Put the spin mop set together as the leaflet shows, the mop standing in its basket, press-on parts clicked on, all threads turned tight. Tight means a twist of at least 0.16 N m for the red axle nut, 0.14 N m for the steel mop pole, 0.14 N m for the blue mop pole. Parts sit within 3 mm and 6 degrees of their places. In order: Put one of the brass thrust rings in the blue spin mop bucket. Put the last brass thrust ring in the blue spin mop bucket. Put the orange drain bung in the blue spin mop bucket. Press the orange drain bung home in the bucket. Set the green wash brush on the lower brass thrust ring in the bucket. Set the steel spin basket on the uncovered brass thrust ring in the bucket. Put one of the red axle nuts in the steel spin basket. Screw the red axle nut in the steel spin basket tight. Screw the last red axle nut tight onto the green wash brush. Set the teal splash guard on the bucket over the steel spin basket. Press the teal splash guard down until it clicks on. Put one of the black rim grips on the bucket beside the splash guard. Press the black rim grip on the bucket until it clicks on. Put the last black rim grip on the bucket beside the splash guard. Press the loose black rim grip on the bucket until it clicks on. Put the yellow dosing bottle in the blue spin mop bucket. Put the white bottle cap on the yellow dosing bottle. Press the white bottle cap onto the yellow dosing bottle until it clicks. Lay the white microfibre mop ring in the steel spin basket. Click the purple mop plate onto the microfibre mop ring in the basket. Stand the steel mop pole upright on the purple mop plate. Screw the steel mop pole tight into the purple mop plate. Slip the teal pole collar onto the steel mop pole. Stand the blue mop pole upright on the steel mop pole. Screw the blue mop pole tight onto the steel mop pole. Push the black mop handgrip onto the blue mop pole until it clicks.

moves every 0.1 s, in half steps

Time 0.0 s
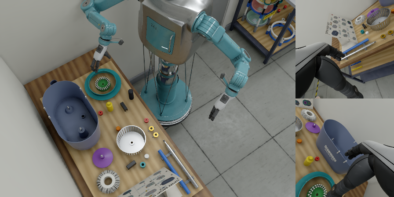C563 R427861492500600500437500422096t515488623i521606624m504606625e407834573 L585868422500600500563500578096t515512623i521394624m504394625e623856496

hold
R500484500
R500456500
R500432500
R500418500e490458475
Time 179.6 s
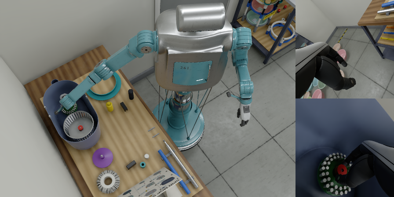C563 R364928459503600495455506589013t514526624i516566625m507544565e432852476 L623899419500600500483500599022t515479624i515428625m506457574e629875510

R498498499500466500500t501499500m500500502
R498500499500428500500t501498500i500502500
R502500501500406500500t500498500i500501500e503504615
R500500500500400500500
R500502500500398500500
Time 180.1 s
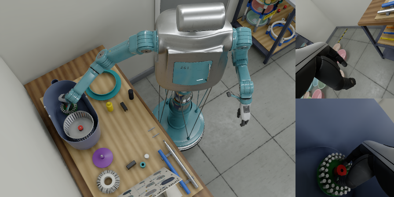C563 R364928459505600498412505547018t515523624i515568626m507544566e433852497 L623899419500600500483500599022t515479624i515428625m506457574e629875511

R500502500498398499500t500502500i500499500m500500506
R501500498498398499500t501506500i500495500m499500508
R499498497498398499500e473442542
R499498497498428499500t500501500i500498500
R498498499497470501500t500505499i501493498m500501500
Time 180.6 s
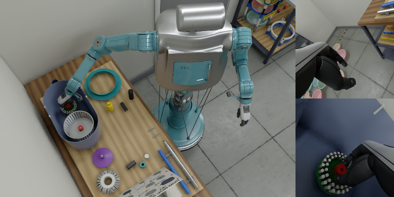C563 R364928459505600502407506464015t515525625i515568626m506543574e429841511 L623899419500600500483500599022t515479624i515428625m506457574e629875511

Rt500511497i502488496m500500497
R500500500500500500500t500514496i502486496
Rm500500497
R501498498500530500500t501514496i502486496m500500497
R501498498500572500500m500500497
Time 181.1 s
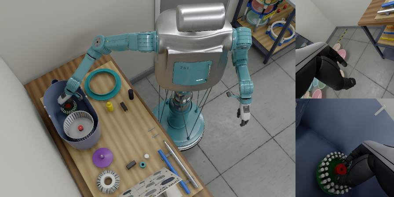C563 R364928459505600502405506468014t514526624i515566625m506544570e430843511 L623899419500600500483500599022t515479624i515428625m506457574e629875510

R500498500500598500500t502514497m500500497e520550461
R499498502500604500500
R499498502502606501500m500500497
R499498502502606501500
R500498500502600501500
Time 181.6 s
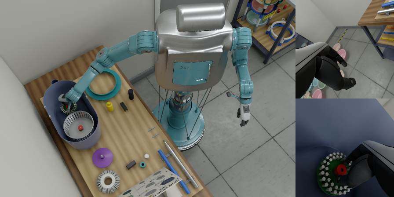C563 R364928459505600496418506557014t513525624i515565625m506544566e433854494 L623899419500600500483500599022t515479624i515428625m506457574e629875510

R500498500502590501500t505515497i502488497m500500497
R500498500502574501500t503510498i501492498m500500498
R502498501t501502500i500498500m500500501
R499498502500498500500t500499500i500501500
R499498502500452500500t500498500i500501500
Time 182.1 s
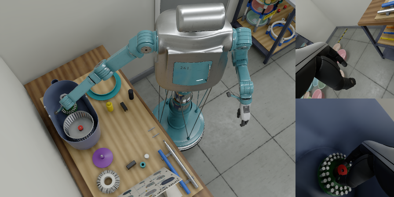C563 R364928459502600495452506588015t512525625i515567626m506544565e432852477 L623899419500600500483500599022t515479624i515428625m506457574e629875510

R500500500500418500500t500497500i500501500
R502500501500404500500e502496613
R500500500500400500500
R498500499500398500500t501500500i500501500m500500502
R500502500500398500500t503506500i500496500m500500508
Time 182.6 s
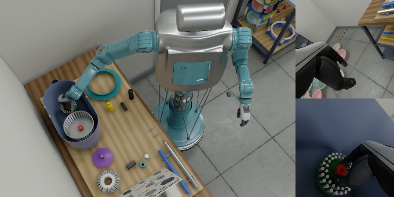C563 R364928459505600499403505522018t513522625i515568626m506544566e433851503 L623899419500600500483500599022t515479624i515428625m506457574e629875511

R501500498500398500500t503507500i500494500m500500508
R499500497498408499500i500499500
R498500499498444499500t500502500i500496499
Rt499506498i501491497m500500499
Rt499512496i501487496m500500497
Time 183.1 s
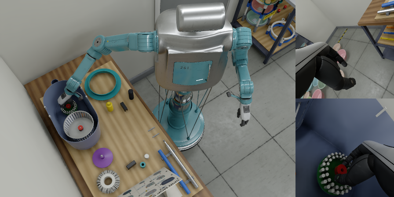C563 R364928459505600502408506460014t516526625i515566626m506544574e429842511 L623899419500600500483500599022t515479624i515428625m506457574e629875511

Rt500515496i502486496
R501498503500510500500m500500497
R501498503500546500500m500500497e513524494
R499500502500584500500t499513496m500500497
R499498502502602501500m500500497
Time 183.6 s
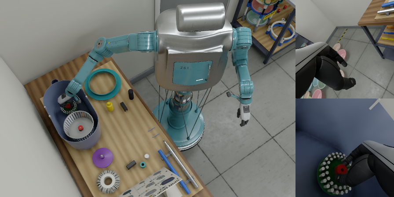C563 R364928459506600500401506491013t515527624i515566625m507544569e432847508 L623899419500600500483500599022t515479624i515428625m506457574e629875511

R501498503502604501500
R501498503500604500500m500500497
R501498503500602500500
R501498503502596501500
R502498501503588499500t502513497i501489497m500500498
